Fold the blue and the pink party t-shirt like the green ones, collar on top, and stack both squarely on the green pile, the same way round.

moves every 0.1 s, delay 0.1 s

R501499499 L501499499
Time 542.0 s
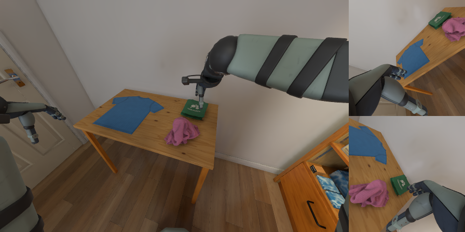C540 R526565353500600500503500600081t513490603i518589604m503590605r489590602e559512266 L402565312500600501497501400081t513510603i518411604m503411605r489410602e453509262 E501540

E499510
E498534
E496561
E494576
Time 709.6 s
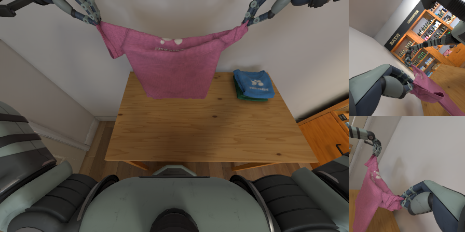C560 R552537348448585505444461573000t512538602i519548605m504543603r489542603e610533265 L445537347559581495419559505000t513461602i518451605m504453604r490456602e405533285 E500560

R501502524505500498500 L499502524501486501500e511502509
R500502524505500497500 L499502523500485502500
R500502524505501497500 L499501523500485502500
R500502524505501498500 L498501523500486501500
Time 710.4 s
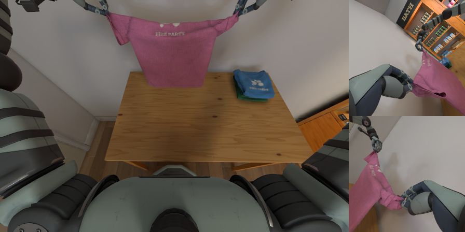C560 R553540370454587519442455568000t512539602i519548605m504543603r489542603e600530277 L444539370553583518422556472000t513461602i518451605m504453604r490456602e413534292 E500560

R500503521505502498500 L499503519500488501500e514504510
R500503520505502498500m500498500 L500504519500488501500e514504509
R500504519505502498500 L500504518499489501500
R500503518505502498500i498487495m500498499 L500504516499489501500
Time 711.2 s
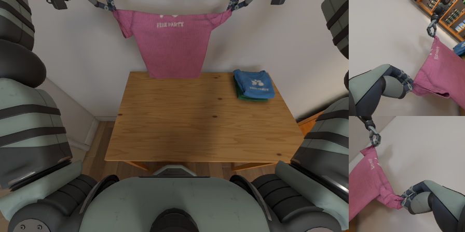C560 R553543389461586533443450565000t512539602i519549606m503542603r489541603e590532288 L444542387543584533435554447000t512461602i518452605m504453604r490456602e421536297 E500560

R500503512504501499500 L501504511500491501500
R500503511503501498500t503512494 L500503509500492501500
R500502509503501498500 L500503507500493500500
R499501505502501499500 L500502503500496500500
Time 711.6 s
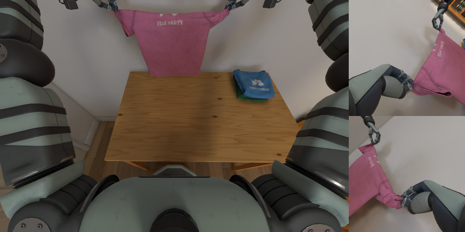C560 R554545395464585538443448563000t512539602i519549606m503542603r489541603e586535292 L443543394537585538441553439000t512461602i518452605m504453604r490456602e424537298 E500560

L500501499
hold
hold
hold
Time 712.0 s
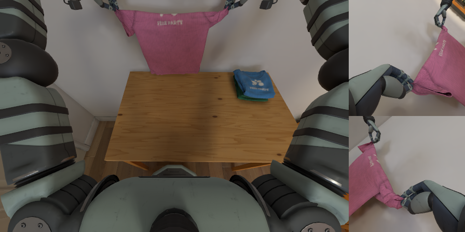C560 R553545397465585539443447563000t512539602i519549606m503543603r489541603e585535293 L443544395536585539443553437000t512461602i518452605m504453604r490456602e425537299 E500560

hold
R500500497 L501500496
L501500495
R501499497
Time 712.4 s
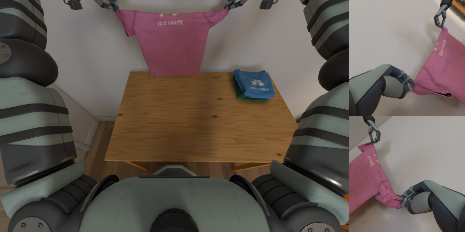C560 R553545397465585539443447563000t512539602i519549606m503543603r489541603e585535293 L443544395536585539443553437000t512461602i518452605m504453604r490456602e425537299 E500560

hold
hold
hold
hold
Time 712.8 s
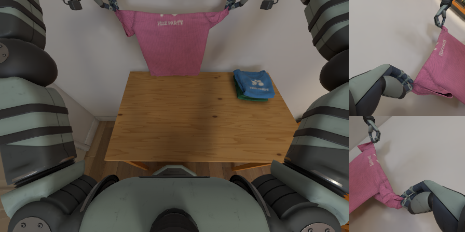C560 R554545396465585540443447563000t512539602i519549606m503543603r489541603e585535293 L443544395536585539443553437000t512461602i518452605m504453604r490456602e425537299 E500560

L501500497
hold
hold
hold
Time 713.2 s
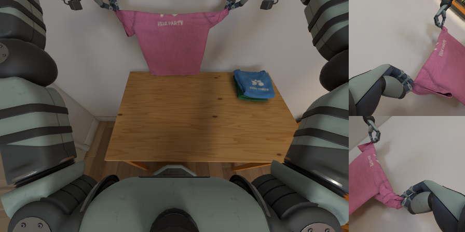C560 R554545396465585539443447563000t512539602i519549606m503543603r489541603e585535293 L444544395536585539443553437000t512461602i518452605m504453604r490456602e425537299 E500560

hold
hold
hold
hold
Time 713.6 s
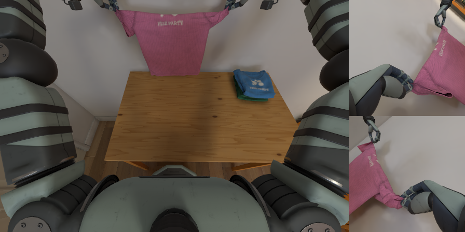C560 R554545396465585539443447563000t512539602i519549606m503543603r489541603e585535293 L444544395536585539443553437000t512461602i518452605m504453604r490456602e425537299 E500560

hold
hold
R499505498 L501507497
R499511498 L501513497e495507502
R499514498 L501516498e489511502
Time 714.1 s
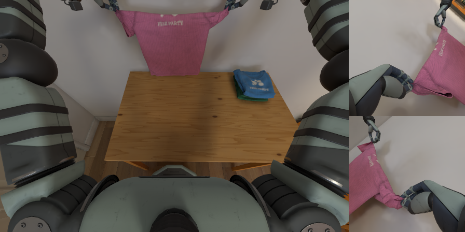C560 R554546396465585539443447563000t512539602i519549606m503543603r489541603e586536293 L444545395536585539443553437000t512461602i518452605m504453604r490456602e424537299 E500560

R499513498 L501515497e487512500
R499512498 L501514496499500500500e486514501
R499511498 L501512496
R499510497 L501511497
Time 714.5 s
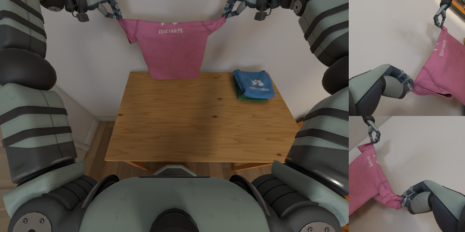C560 R553552396465585539443447563000t512539602i519549606m503543603r489541603e589538292 L444552395536585539443553437000t512461602i518452605m504453604r490456602e419542299 E500560

R500509497 L501510496
R501508495 L501509493500501500500
R500507490499499500500 L500507489500502500500
R500505484 L500506483500502501500
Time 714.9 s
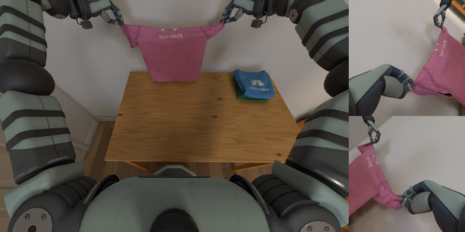C560 R553557396465585539443447563000t512539602i519549606m503543603r489541603e591539291 L444556394536585539443553437000t512461602i518452605m504453604r490456602e413548298 E500560

R500505480500499499500e515503490 L500506479499502501500
R500505479500499499500 L500506479499503501500
R500507481499498499500 L501507480499504501500
R501509483498498499500 L501509482499504501500
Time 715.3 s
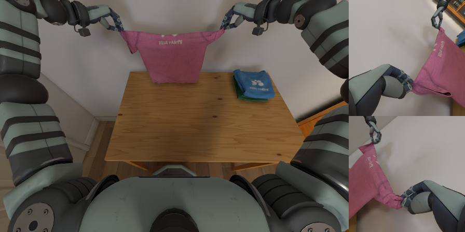C560 R553559389465585538442448562000t512539602i519549606m503543603r489541603e599540286 L444559387536586537440551439000t512461602i518452605m504453604r490456602e404555295 E500560

R501510484498498498500 L501510483499504501500
R500511483499498498500 L500512483499505501500
R500512482499498499500 L500512482499506502500
R500513483498498499500 L500513482499506502500e490505492
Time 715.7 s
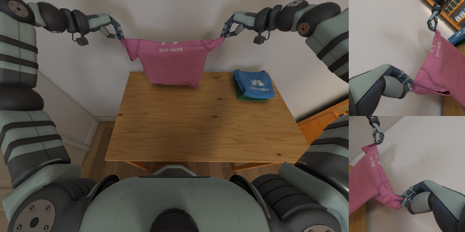C560 R553564382466587535438451562000t512539602i519549606m503543603r489541603e603540282 L444564380537587533435549442000t512461602i518452605m504453604r490456602e398560292 E500560

R500514483498498498500 L501514482499505502500e488506490
R500515483499498498500 L500515482499505501500e490507491
R501516483499497498500 L500516482499506501500
R501517482498497498500 L500517482499506502500
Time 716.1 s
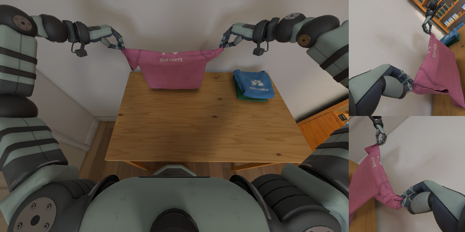C560 R553571375467589533436454561000t512539602i519549606m503543603r489541603e608542278 L444570372537588529430547447000t512461602i518452605m504453605r490456602e393563287 E500560

R500517482498498499500 L500517482499506502500
R500517482498498499500 L500517482498506502500
R501518483498498498500 L501517482498506502500
R501519483499497498500 L501518482499505502500
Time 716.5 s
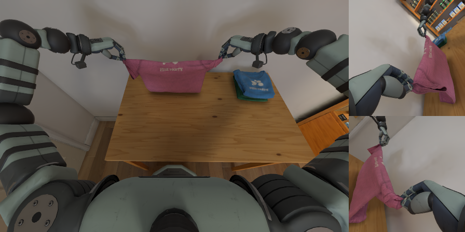C560 R553579368468590529433457560000t512539602i519549606m503543603r489541603e612545274 L444578365537590524424544452000t512461602i518452605m504453605r490456602e389567283 E500560

R500518482499497498500 L500519481499506502500
R500519481498498498500 L500519481499506502500
R500518482498498498500 L500519481498506502500
R500518482499498498500 L500518481498506502500
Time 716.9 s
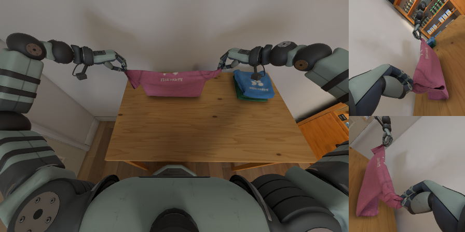C560 R553587360469592526429460558000t512539602i519549606m503543603r489541603e615547270 L444587357536591519419540458000t512461602i518452605m504453605r490456602e386570279 E500560

R501518482499498499500 L500518481499506502500
R501518481498497499500 L501518480499506502500
R501518481498497498500e506511493 L500518480499505502500e496509492
R500518480499498498500 L500519480500505502500
